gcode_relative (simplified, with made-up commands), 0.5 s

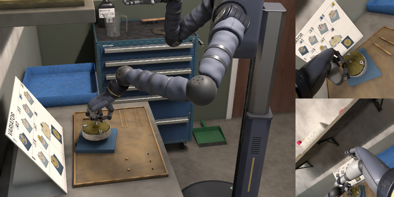R 427 52 1418, 21 97 -11, 96 -19 19, 96, tips 15 -12 123, 21 106 124, 4 106 125, -13 107 122, -28 104 102. L 541 357 1019, 0 0 -100, -98 -18 0, 7, tips 18 -31 106, 18 -61 108, 6 -45 63, -10 -43 56, -22 -42 50. Camera 218 1548 1769, 10 -88 -47, -99 -11 0

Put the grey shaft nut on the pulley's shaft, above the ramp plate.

T2 G91 G1 X17.6 Y-10.5 Z-5.6 A0.1 B0.3 C-0.5 S0.0
